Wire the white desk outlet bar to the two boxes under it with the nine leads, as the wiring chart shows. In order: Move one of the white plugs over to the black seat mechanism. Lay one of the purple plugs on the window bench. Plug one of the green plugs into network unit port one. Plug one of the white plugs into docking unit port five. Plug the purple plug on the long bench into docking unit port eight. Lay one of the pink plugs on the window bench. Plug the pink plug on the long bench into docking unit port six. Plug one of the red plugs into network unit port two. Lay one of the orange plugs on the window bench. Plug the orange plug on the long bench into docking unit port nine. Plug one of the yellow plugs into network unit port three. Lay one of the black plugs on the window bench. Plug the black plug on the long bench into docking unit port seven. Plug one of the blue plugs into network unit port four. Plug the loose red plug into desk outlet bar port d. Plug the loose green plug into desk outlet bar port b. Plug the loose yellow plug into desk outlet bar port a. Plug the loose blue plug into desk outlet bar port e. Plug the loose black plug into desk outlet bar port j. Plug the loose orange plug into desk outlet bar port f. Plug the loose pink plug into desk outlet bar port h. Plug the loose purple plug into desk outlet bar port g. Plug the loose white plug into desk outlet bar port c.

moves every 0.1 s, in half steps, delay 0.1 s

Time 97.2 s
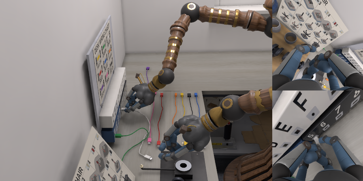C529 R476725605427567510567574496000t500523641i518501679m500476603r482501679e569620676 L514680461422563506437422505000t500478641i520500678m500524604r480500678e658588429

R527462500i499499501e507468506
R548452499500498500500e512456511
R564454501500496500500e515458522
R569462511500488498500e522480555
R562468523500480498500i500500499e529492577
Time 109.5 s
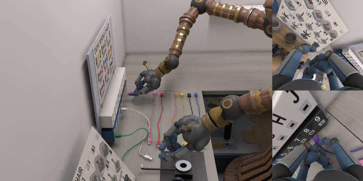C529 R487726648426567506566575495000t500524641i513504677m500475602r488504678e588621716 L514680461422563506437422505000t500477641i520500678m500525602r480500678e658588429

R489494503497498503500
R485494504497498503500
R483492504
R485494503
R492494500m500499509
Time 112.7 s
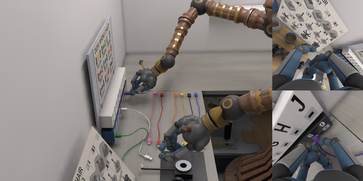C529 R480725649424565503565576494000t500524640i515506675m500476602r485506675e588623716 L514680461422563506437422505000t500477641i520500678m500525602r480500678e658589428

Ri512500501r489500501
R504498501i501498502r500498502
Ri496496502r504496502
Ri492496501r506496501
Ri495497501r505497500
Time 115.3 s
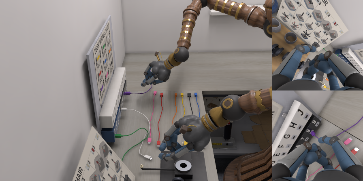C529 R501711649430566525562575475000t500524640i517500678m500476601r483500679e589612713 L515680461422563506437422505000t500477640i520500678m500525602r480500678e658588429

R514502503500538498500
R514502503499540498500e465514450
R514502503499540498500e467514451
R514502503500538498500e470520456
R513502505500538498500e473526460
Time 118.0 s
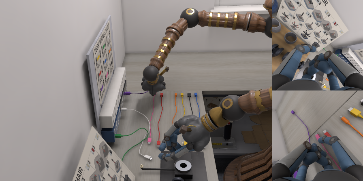C529 R514728656507572569493569428000t500524639i517500678m500476601r483500679e569629679 L514680461422563506437422505000t500477640i520500678m500525602r480500678e658588429

hold
Ri503500501r497500501
Rr497500500
hold
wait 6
R502504509500502500500m500500511
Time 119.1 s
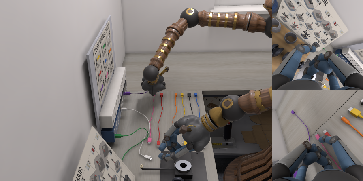C529 R514728656507572569493569428000t500524640i519500679m500475600r480500679e569629679 L514680461422563506437422505000t500477640i520500678m500525602r480500678e658588429

R504510519500504500500
R505518532500506500500
R505524540500508502500
R504528534500508502500
R503528521e499516498
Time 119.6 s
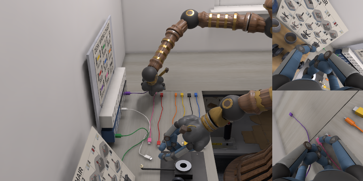C529 R515733663511572568488569429000t500524640i519500679m500475600r480500679e570633683 L514680461422563506437422505000t500477640i520500678m500525602r480500678e658588429

R504524509e496514491
R501514502500500500500
R502508500i502503500
Ri504506500
R503504503i506508501r499502501
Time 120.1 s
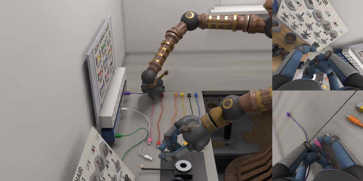C529 R515737664512572568488569429000t500524639i518498678m500475600r481498678e570634682 L515680461422563506437422505000t500477641i520500678m500525601r480500678e658588429

Ri507509502r498504502
Ri488506498r511504499 Lm500500511
Ri479503487r522502486
Ri480502487r520502486
Ri484503488r518503486
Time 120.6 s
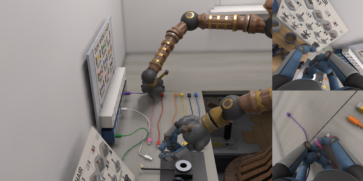C529 R515737665512572568488569429000t500524640i515500676m500475600r484499678e570634682 L515680461422563506437422505000t500477640i520500678m500525602r480500678e658588429

hold
Ri486503491
Rr518504489
Ri486503492
R504502501500500500500
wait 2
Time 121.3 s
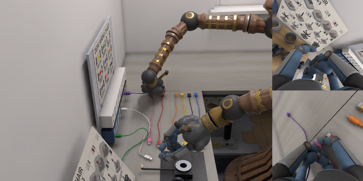C529 R515737665512572569488570429000t500524640i515501675m500475600r484500677e570634682 L514680461422563506437422505000t500477640i520500678m500525602r480500678e658588429

hold
R505484505
R505466514
R507454532500498500500
R511454554
R514460578500496500500e526458556
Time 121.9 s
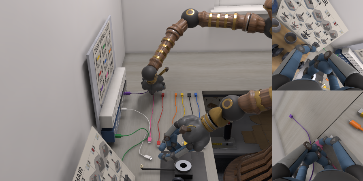C529 R516730670511572569489570429000t500524640i515504676m500476601r484503677e573628689 L514680461422563506437422505000t500476640i520500678m500525601r480500678e658588429

R517470593500496500500e532460563
R517486599500496500500e534474564
R517502599500496500500e536484562 Lm500500511
R517508599500494500500e535490558
R518510595500494500500e534494554
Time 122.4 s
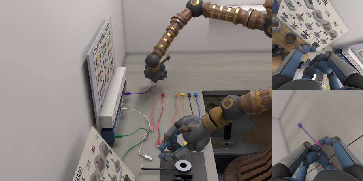C529 R520726695508572569492569429000t500524639i515504676m500476601r484503677e583620707 L515680461422563506437422505000t500477640i520500678m500525601r480500678e658588429

R515518582e528504544
R513526565500498500500e521508532
R509534539
R504536515
R501528504
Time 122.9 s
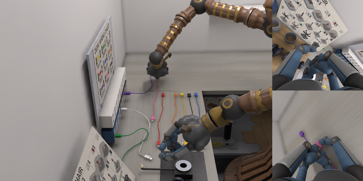C529 R523733712506572569494569428000t500524639i515504676m500476601r484503677e587623715 L515680461422563506437422505000t500476640i520500678m500525601r480500678e658588429

R501516502
R502506500
R504502501500498502500
hold
hold
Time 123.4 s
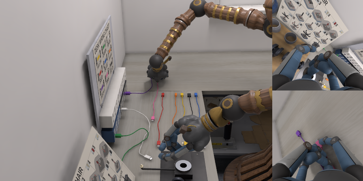C529 R523736712505572569494570428000t500524640i515504676m500475600r484503677e587625715 L514680461422563506437422505000t500477640i520500678m500525601r480500678e658588429

hold
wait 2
R500500502
Lm500500511
R502500500
hold
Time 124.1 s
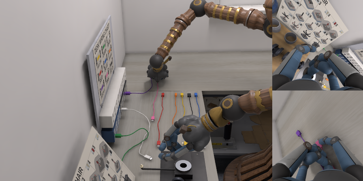C529 R523736712505572569494569428000t500524640i515504676m500475600r484503677e587625715 L514680461422563506437422505000t500477639i520500678m500525601r480500678e658588429

hold
Ri511500500r491500499
Rr489500500
Ri511500500r489500500
Ri506499501r495499502
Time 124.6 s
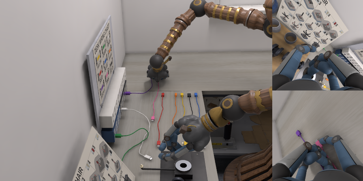C529 R523737712505572569494569428000t500524639i523503675m500476601r477502676e587625715 L514680461422563506437422505000t500476640i520500678m500525601r480500678e658588429

Ri499499501r502499501
Ri496499501r505499501
Ri495499501
Ri495499501
Ri498500501
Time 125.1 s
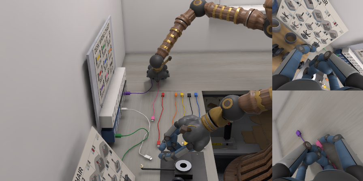C529 R523737712505572569494569428000t500524640i522502677m500475600r479501677e587625715 L514680461422563506437422505000t500476640i520500678m500525601r480500678e658588429

Ri499500500
hold
Ri500501499
R501496502i500500501r501499501 L501498504
R501484502500498500500i500499502 L502500517500496500500
R503466503500496500500 L501502537500490500500m500500511
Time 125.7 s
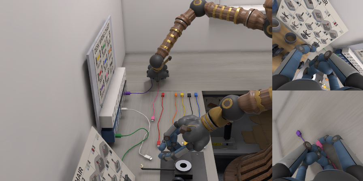C529 R523735712505572569494570428000t500524639i521502678m500475600r479501678e587624715 L514681463423563505437422504000t500476640i520500678m500525600r480500678e658590428

R507434506500492500500i499499501r501499501e517446508 L500506566500482500500
R509408513500484500500i499499500e529430517 L500512593499474498500
R512404517502476499500e548446540 L498512609499468498500
R517418523502468499500e558456549 L497512614500468500500
R517444525502466500500e559472552 L498512611500470500500
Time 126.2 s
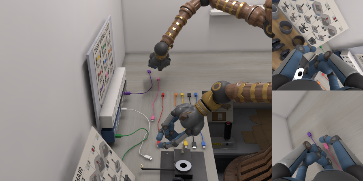C529 R525714715492571570508570429000t500524640i520500679m500475599r480500679e598608724 L514684486424564487437423489000t500476640i520500678m500525601r480500678e637606424

R515460524504468501500e556486549 L500512601498470500500e337546534
R515472522504468501500e555498546 L499512597499472498500e335544550
R514474520502470500500e558504549 L498512594499472498500
R515474522502470500500e559500545 L498510594498472500500
R517476525501468502500e567504547 L499512597499472498500
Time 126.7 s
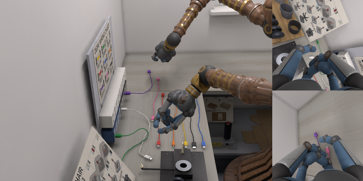C529 R528704721469569565530572438000t500524639i520500679m500475600r480500679e615606737 L513688514431564467442423471000t500476639i520500678m500525601r480500678e596616438

R515474522501468502500e571506546 L497512596500472498500
R515474522501468502500e573496540 L497512598500472498500
R515472522501468502500e577502539 L497514598499472498500
R517472525501466502500e589508542 L496514600498470500500
R516472527501464502500e592498535 L497514604500470500500e408534640
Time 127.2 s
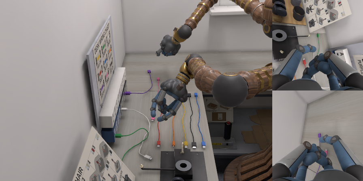C529 R530698727451568555545574449000t500524639i520500679m500475600r480500679e638606749 L513692537442565451450424458000t500476640i520500678m500525601r480500678e563625470

R516470527501462504500e596492529 L496512608500468498500e424496650
R517468525501462504500e605512532 L496514608500468498500e436468659
R518466527501462504500e607512526 L496514610502468500500e453466657
R516468529501462504500 L496514610502468499500e467478653
R514466526501460504500e593486506 L494516608502468499500e482476650
